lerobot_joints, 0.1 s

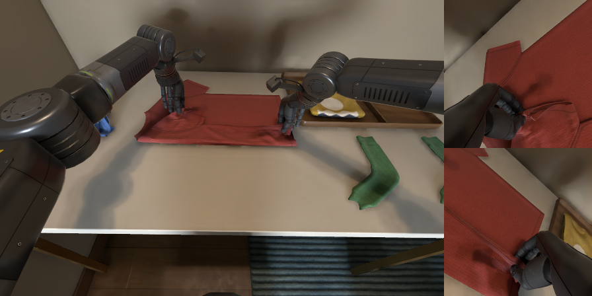R joints -57 144 61 86 87 -55 53, 635 -176 805, -19 1 -98, 98 0 -19, 0, tips 16 43 122, 21 57 125, 4 54 124, -12 52 122, -27 53 110. L joints 105 9 -86 31 80 -79 22, 720 165 803, -37 0 -93, -93 0 37, 0, tips 18 -46 122, 23 -58 126, 4 -51 123, -12 -49 122, -27 -51 109. Torso joints 139. Base. Head 0 36. Camera 201 28 1211, 65 -2 -76, 0 -100 2
{"right_j1.pos": -57.1, "right_j2.pos": 143.6, "right_j3.pos": 61.0, "right_j4.pos": 86.2, "right_j5.pos": 86.8, "right_j6.pos": -55.4, "right_j7.pos": 52.6, "right_grip.pos": 0, "right_thumb_x.pos": 16.3, "right_thumb_y.pos": 42.7, "right_thumb_z.pos": 122.1, "right_index_x.pos": 20.9, "right_index_y.pos": 56.6, "right_index_z.pos": 125.2, "right_middle_x.pos": 4.3, "right_middle_y.pos": 54.5, "right_middle_z.pos": 124.1, "right_ring_x.pos": -12.1, "right_ring_y.pos": 52.0, "right_ring_z.pos": 121.8, "right_little_x.pos": -27.2, "right_little_y.pos": 53.4, "right_little_z.pos": 109.6, "left_j1.pos": 104.7, "left_j2.pos": 8.7, "left_j3.pos": -86.1, "left_j4.pos": 30.9, "left_j5.pos": 80.2, "left_j6.pos": -79.3, "left_j7.pos": 22.5, "left_grip.pos": 0, "left_thumb_x.pos": 18.3, "left_thumb_y.pos": -45.5, "left_thumb_z.pos": 121.9, "left_index_x.pos": 23.3, "left_index_y.pos": -57.5, "left_index_z.pos": 126.2, "left_middle_x.pos": 4.2, "left_middle_y.pos": -51.1, "left_middle_z.pos": 123.2, "left_ring_x.pos": -12.2, "left_ring_y.pos": -48.9, "left_ring_z.pos": 121.8, "left_little_x.pos": -27.3, "left_little_y.pos": -51.3, "left_little_z.pos": 109.4, "t1.pos": 139.2, "forward.pos": 0.0, "left.pos": 0.0, "turn_left.pos": 0.0, "pan.pos": -0.1, "tilt.pos": 35.6}

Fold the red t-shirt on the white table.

{"right_j1.pos": -57.0, "right_j2.pos": 143.6, "right_j3.pos": 61.0, "right_j4.pos": 86.2, "right_j5.pos": 86.9, "right_j6.pos": -55.5, "right_j7.pos": 52.7, "right_grip.pos": 0, "right_thumb_x.pos": 17.1, "right_thumb_y.pos": 52.9, "right_thumb_z.pos": 118.0, "right_index_x.pos": 20.0, "right_index_y.pos": 49.1, "right_index_z.pos": 122.7, "right_middle_x.pos": 4.5, "right_middle_y.pos": 51.9, "right_middle_z.pos": 123.6, "right_ring_x.pos": -12.1, "right_ring_y.pos": 52.7, "right_ring_z.pos": 121.8, "right_little_x.pos": -27.1, "right_little_y.pos": 53.4, "right_little_z.pos": 109.6, "left_j1.pos": 104.7, "left_j2.pos": 9.0, "left_j3.pos": -86.0, "left_j4.pos": 31.3, "left_j5.pos": 80.1, "left_j6.pos": -79.4, "left_j7.pos": 22.6, "left_grip.pos": 0, "left_thumb_x.pos": 21.0, "left_thumb_y.pos": -77.2, "left_thumb_z.pos": 102.3, "left_index_x.pos": 19.2, "left_index_y.pos": -33.4, "left_index_z.pos": 115.1, "left_middle_x.pos": 4.6, "left_middle_y.pos": -44.2, "left_middle_z.pos": 119.6, "left_ring_x.pos": -12.1, "left_ring_y.pos": -49.5, "left_ring_z.pos": 121.8, "left_little_x.pos": -27.2, "left_little_y.pos": -51.5, "left_little_z.pos": 109.4, "t1.pos": 139.2, "forward.pos": 0.0, "left.pos": -0.1, "turn_left.pos": 0.0, "pan.pos": -0.2, "tilt.pos": 35.6}
